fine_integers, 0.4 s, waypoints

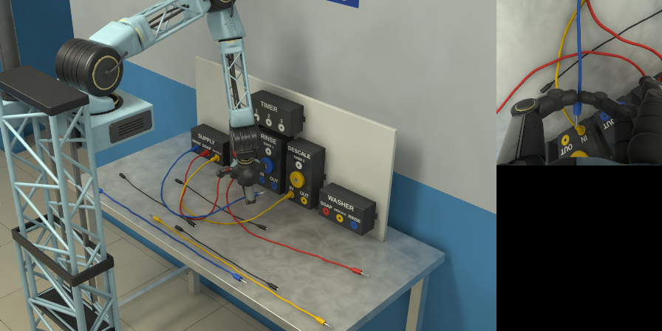R 589 -63 99, 22 18 -96, 51 81 27, 0, tips 0 -14 158, 30 110 168, 0 9 161, -30 113 167. Camera -898 -1564 1382, 62 62 -48, 71 -71 0
58874,-6312,9876,8406,28325,3568,0,0,-1370,15845,3034,10973,16816,0,863,16080,-3034,11276,16652

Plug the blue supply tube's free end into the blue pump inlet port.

62622,1181,7841,3081,29518,5837,0,0,-70,15049,3034,10841,16904,0,-1192,14736,-3034,10849,16956
